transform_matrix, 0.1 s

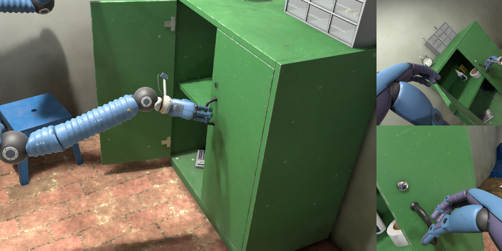R 1154 -320 575, 77 43 -47, 54 -83 13, 32, tips 15 17 145, 23 64 142, 6 64 142, -10 65 138. L 717 49 957, 40 -12 -91, -86 28 -42, 116, tips 15 27 139, 23 -111 142, 6 -111 142, -11 -112 137. Camera 722 -1622 1395, 23 80 -55, 97 -24 5
right matrix: 0.333 0.537 0.775 1.154 0.351 -0.833 0.427 -0.320 0.875 0.130 -0.466 0.575; gripper: 0.032; thumb: 0.015 0.017 0.145; index: 0.023 0.064 0.142; middle: 0.006 0.064 0.142; ring: -0.010 0.065 0.138
left matrix: -0.304 -0.864 0.401 0.717 -0.953 0.278 -0.125 0.049 -0.004 -0.420 -0.908 0.957; gripper: 0.116; thumb: 0.015 0.027 0.139; index: 0.023 -0.111 0.142; middle: 0.006 -0.111 0.142; ring: -0.011 -0.112 0.137

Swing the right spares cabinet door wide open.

right matrix: 0.364 0.517 0.774 1.170 0.310 -0.851 0.423 -0.310 0.878 0.086 -0.470 0.565; gripper: 0.024; thumb: 0.015 0.021 0.145; index: 0.023 0.059 0.142; middle: 0.006 0.059 0.142; ring: -0.010 0.060 0.138
left matrix: -0.304 -0.864 0.401 0.717 -0.953 0.278 -0.124 0.049 -0.004 -0.420 -0.908 0.957
